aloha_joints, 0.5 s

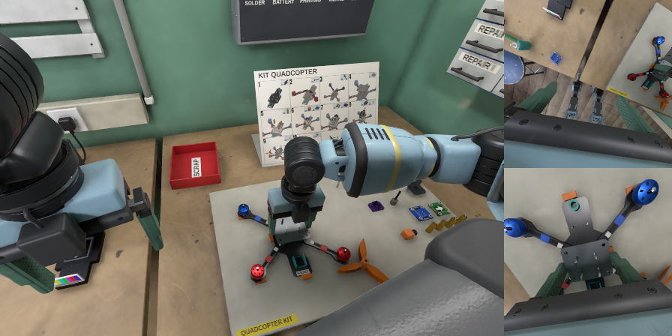R joints 92 56 -86 117 75 -84 74, 423 -258 870, 0 0 -100, -23 -97 0, 81. L joints 109 22 -65 119 -80 112 -82, 360 68 1097, 0 0 -100, 0 -100 0, 110. Torso joints 450. Base. Head -25 43. Camera 163 -35 1369, 66 -31 -68, -42 -91 0
[1.904, 0.388, -1.141, 2.069, -1.401, 1.951, -1.435, 1.00, 1.610, 0.976, -1.509, 2.035, 1.304, -1.459, 1.295, 0.73, 0.450, 0.000, 0.000, 0.000, -0.435, 0.752]

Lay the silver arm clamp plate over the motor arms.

[1.904, 0.388, -1.141, 2.069, -1.400, 1.951, -1.435, 1.00, 1.585, 0.969, -1.519, 2.020, 1.279, -1.437, 1.292, 0.64, 0.450, 0.000, 0.000, 0.000, -0.434, 0.753]
